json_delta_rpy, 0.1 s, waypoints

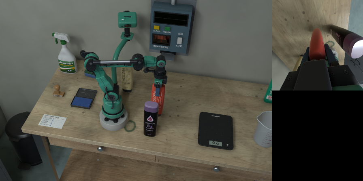R 216 48 213, -1 0 -100, -4 -100 0, 36. Camera 310 -984 1215, -14 70 -70, 98 20 0

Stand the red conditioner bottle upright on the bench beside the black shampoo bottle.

{"arm": {"position": {"x": 75.5, "y": -50.3, "z": -0.8}, "rotation": {"roll": -0.1, "pitch": -0.2, "yaw": 0.1}, "grip": 0.00}}
